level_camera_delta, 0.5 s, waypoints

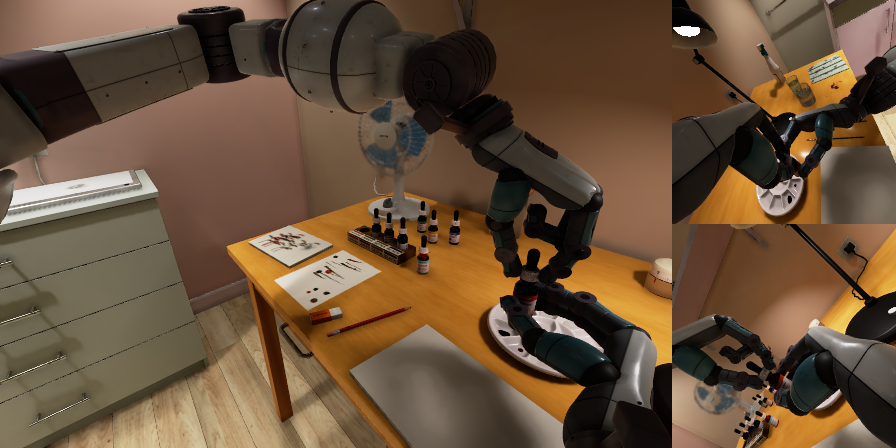R 226 268 320, -25 1 97, 97 -1 25, 19, tips 21 38 153, 33 77 155, 10 77 154. L 223 218 327, 0 100 0, -88 0 47, 4, tips 22 -41 153, 24 -76 154, 9 -56 79. Base. Camera 410, -3 40 91, 100 7 0

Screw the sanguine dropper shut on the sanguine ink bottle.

R500500501500500500486t505534487i498483494m499484493 L501501500499579500496t501488496i502512496m500500500 B500500500
